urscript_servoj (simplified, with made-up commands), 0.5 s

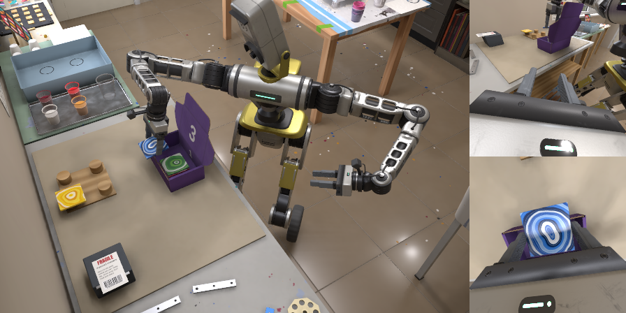R joints 129 81 -114 127 -89 97 86, 354 -352 146, 16 -14 -98, -67 -74 0, 89. L joints 97 91 -110 110 -12 66 -109, 348 241 160, 5 -98 -20, -98 -1 -19, 44. Torso joints 314. Base. Camera 1274 259 1196, -66 -21 -72, -31 95 0
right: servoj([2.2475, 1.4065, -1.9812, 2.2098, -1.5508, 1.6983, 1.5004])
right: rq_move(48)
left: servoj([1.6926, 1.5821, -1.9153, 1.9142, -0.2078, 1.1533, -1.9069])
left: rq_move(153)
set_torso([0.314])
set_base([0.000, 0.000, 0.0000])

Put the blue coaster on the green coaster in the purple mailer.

right: servoj([2.0802, 1.3266, -2.0771, 2.3944, -1.6739, 1.5125, 1.7806])
right: rq_move(69)
left: servoj([1.6939, 1.5833, -1.9142, 1.9154, -0.2084, 1.1536, -1.9050])
set_base([0.000, 0.000, 0.0003])
